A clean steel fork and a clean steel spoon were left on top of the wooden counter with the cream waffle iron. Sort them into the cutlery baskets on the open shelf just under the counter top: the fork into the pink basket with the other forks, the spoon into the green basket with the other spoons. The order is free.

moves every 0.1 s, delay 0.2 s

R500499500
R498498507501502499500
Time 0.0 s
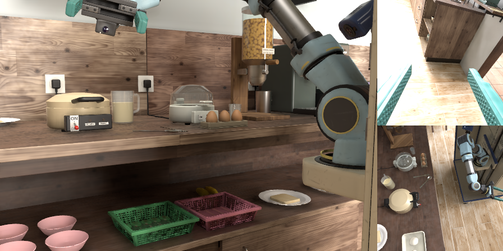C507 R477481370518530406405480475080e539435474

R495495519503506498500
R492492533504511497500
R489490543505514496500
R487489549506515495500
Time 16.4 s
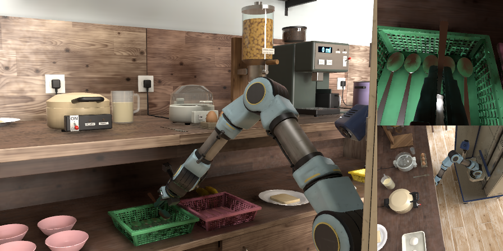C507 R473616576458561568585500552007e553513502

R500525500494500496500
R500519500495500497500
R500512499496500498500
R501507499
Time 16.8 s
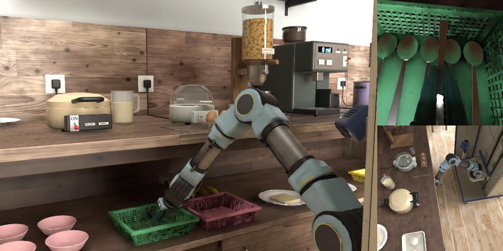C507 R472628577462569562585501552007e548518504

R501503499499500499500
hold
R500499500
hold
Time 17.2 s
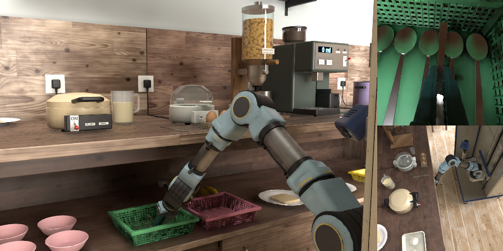C507 R473631577463571560585500552007e546519504

R500498500500500500511
hold
R500499500
hold
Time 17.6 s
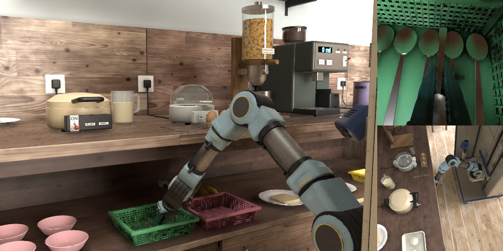C507 R473630577463571560585500552018e546519504

hold
hold
R503487496504500502500
R506474491507501504500
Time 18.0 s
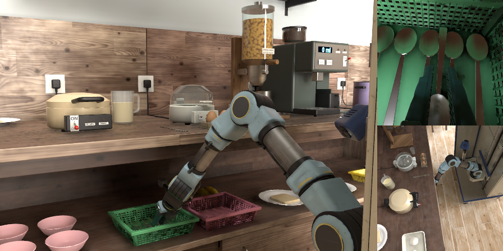C507 R473631577463571560585500552018e546519504

R510463484509502505500
R513458476510504506500
R517464466508509504500
R521476458503514501500
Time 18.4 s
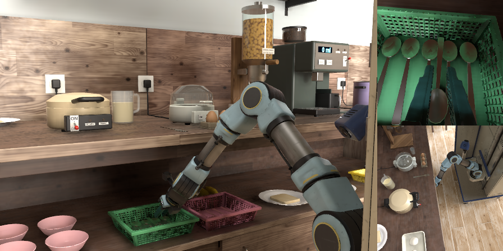C507 R477616570460560570587500550018e555510500

R522483453499517499500
R522486453496518497518
R520482453494517497500
R518476453493515497500
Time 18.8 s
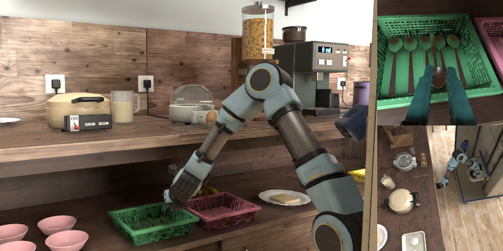C507 R486607550478559578596499528018e554499484

R514469457492512497500
R509463462492510498500
R505457468493509498500
R501453472493507498500
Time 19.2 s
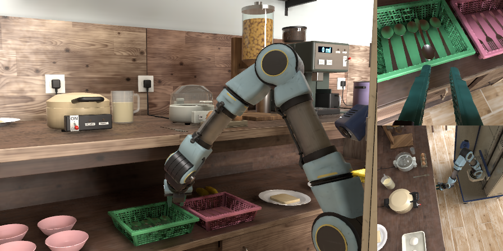C507 R493593532494567574600498510036e559489467

R498450477494506498500
R497449480495505498500
R495448482495504498500
R495448485496504498500
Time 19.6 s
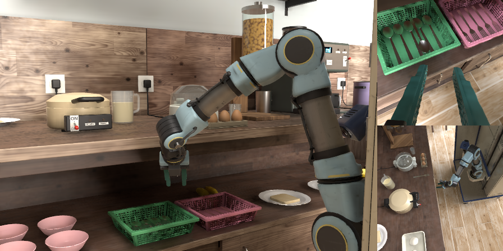C507 R493572521503573568600495500036e567484454

R495448488496503498500
R495447491496502498500
R495446498497500499500
R496447506497498500500e502500504
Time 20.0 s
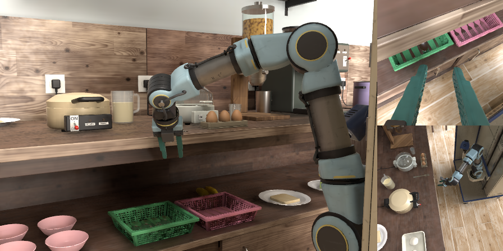C507 R490549516509577563600492496036e569482450

R497452519497493500500
R498459532497489501500
R499470542498486502500
R500480550499483502500
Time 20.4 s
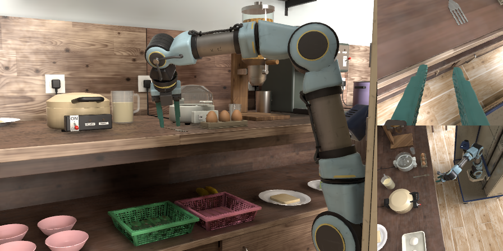C507 R489527523502581559599492506036e570482452

R501487553499482503500
R502493553499482503500
R502499554500482503500
R501506551500484502500
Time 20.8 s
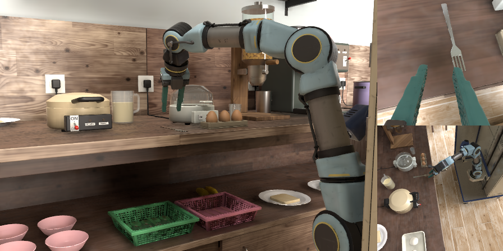C507 R489521546484582555595497532036e572484460

R499515540499488502500
R497523528500492501500
R498525517500495501500
R498523509
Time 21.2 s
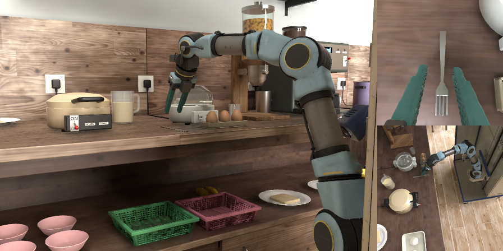C507 R488528564472582550587499550036e572488473

R499517505
R499512502
R500506500
hold
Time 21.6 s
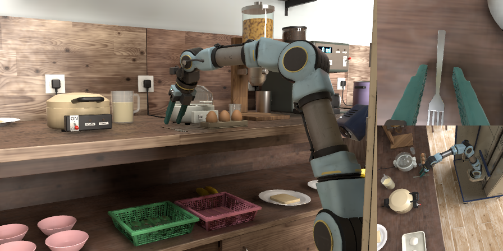C507 R487536567471582549586500551036e573489475

R500499500
hold
hold
R500501500
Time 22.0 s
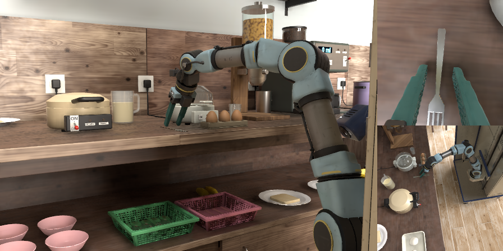C507 R487537567471582549586500551036e572489475

R500503500
R500504500
R501505499
R501505499
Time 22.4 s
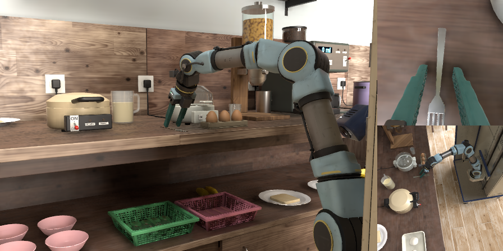C507 R487538567471582549586500551036e572489475

R500504500
R500504500
R500499500
hold
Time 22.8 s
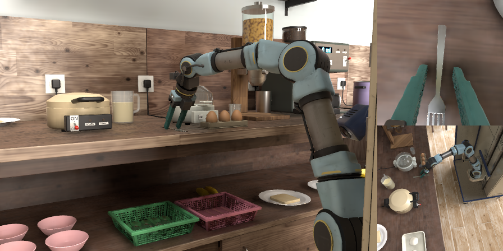C507 R487539567471582549586500551036e573489475

hold
hold
hold
hold
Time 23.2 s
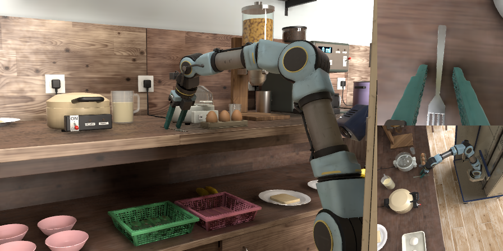C507 R487539567471582549586500551036e573489475

R500500500
R500501500500500500464
hold
hold
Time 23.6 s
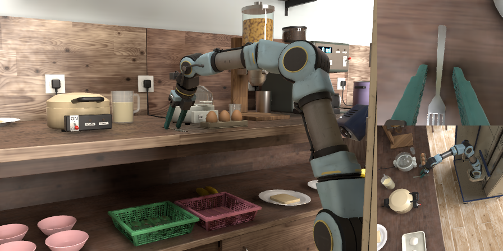C507 R488539567471582549586500551033e573489475

hold
R498501499
hold
hold
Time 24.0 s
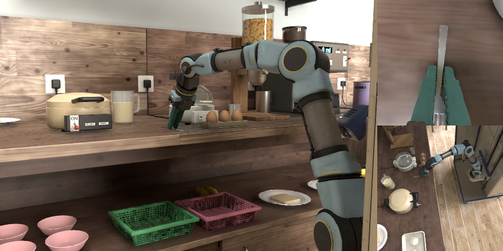C507 R487540567471582549586500551010e573489475

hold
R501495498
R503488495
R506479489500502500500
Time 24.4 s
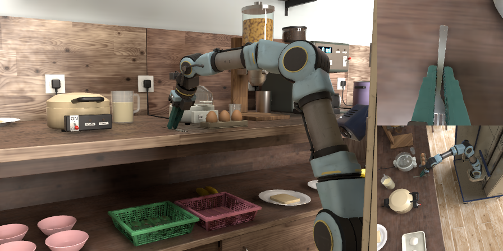C507 R487539566471582549586500551010e573489475

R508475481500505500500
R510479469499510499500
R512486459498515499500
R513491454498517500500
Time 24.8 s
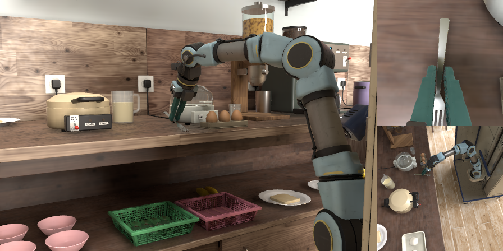C507 R491530558475583551590500544011e574485466

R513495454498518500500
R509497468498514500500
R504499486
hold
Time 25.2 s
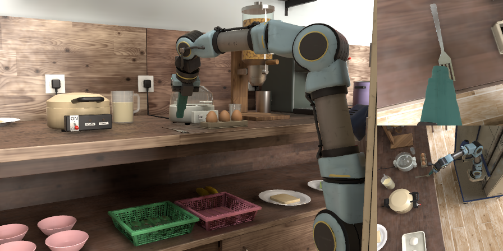C507 R496527540488584554598501521000e575482452

hold
R498502508500496500536
R495504517501492500500
R494505523501489500500
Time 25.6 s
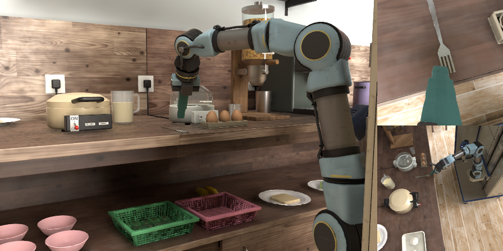C507 R496528541487584553597501522004e575482453

R493506526501487500500
R492508528501487500500
R492509528501487500500
R493511524501490500500
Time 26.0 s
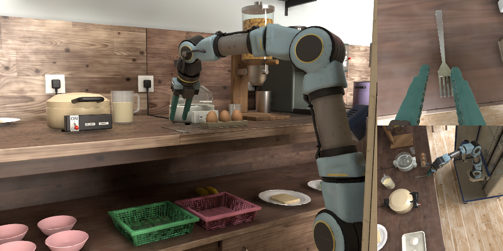C507 R492531552478583551592500540036e574484461

R495511520501493500500
R496509513
R498507508
R499503503
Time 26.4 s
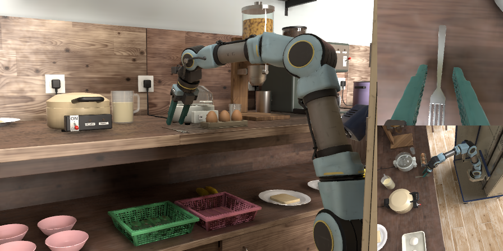C507 R490536560472583548587500550036e573486469

hold
hold
hold
R500502500
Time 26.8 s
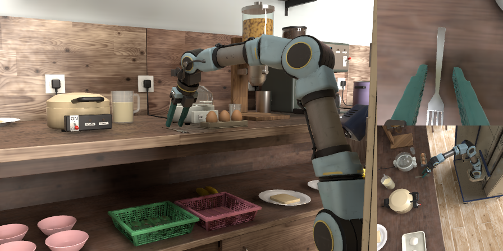C507 R489537561472583549587500550036e573487469

R500504500
R500504500500499500500
R501504500
R501505500
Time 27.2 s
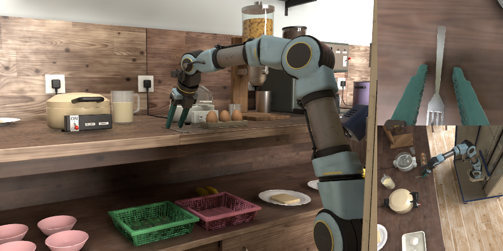C507 R489538561472583548587500550036e573487470

R500504500
R500505500
R500499500
hold
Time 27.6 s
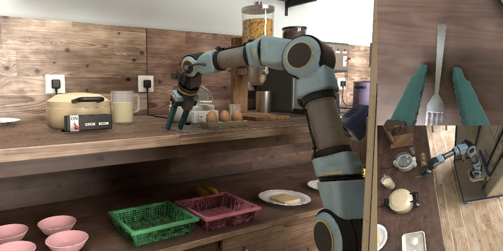C507 R489539561472582549586500550036e574486469

hold
hold
hold
hold
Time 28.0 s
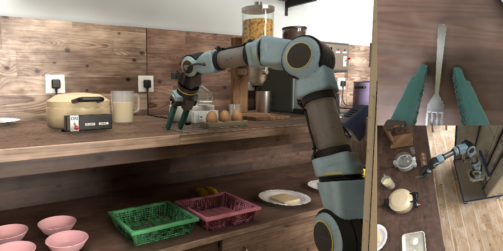C507 R489539561472583548586500550036e573487470

R500500500
R500501500500500500464
hold
hold
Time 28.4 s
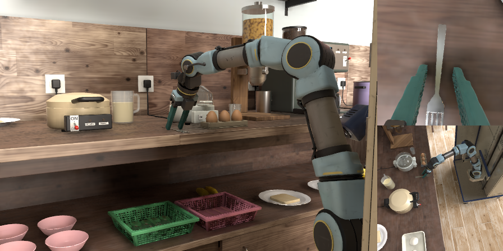C507 R490539562472583548586500550033e573487470

R499501499
hold
hold
hold
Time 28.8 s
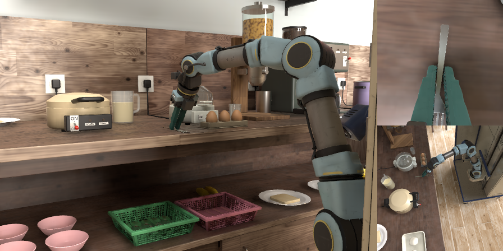C507 R490540561472583549586500550010e573486469

hold
R501495498
R503488494500501500500
R506479489501502500500
